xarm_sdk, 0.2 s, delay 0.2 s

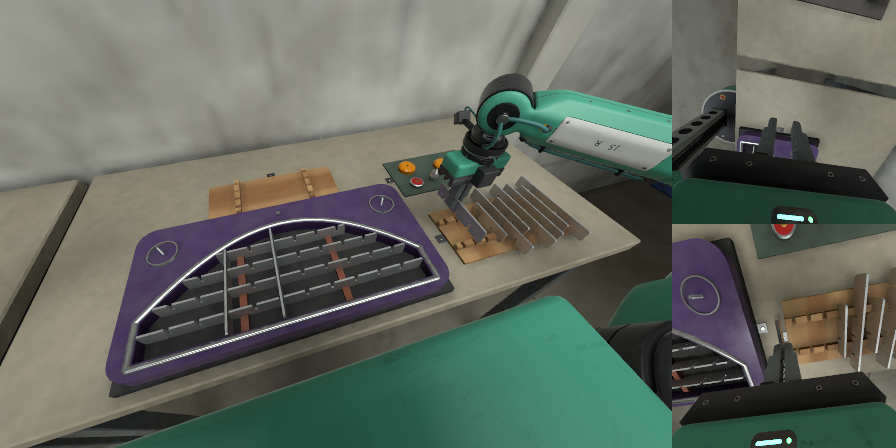R 421 -384 963, 1 0 -100, 0 -100 0, 3. L 414 481 1106, 0 0 -100, 100 0 0, 22. Base. Head -17 50. Camera 126 -23 1348, 61 -19 -77, -29 -96 0
right.set_servo_cartesian([420.8, -384.4, 963.2, 179.8, -0.4, 0.1])
right.set_gripper_position(25)
left.set_servo_cartesian([414.1, 481.3, 1106.1, 179.9, -0.1, 90.1])
left.set_gripper_position(168)
base.move(0.0, 0.0, 0.0)
head.move(-17.0, 50.1)

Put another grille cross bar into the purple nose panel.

right.set_servo_cartesian([417.4, -279.5, 963.7, 180.0, -0.3, 0.1])
right.set_gripper_position(3)
left.set_servo_cartesian([414.3, 481.9, 1106.5, 179.9, 0.0, 90.1])
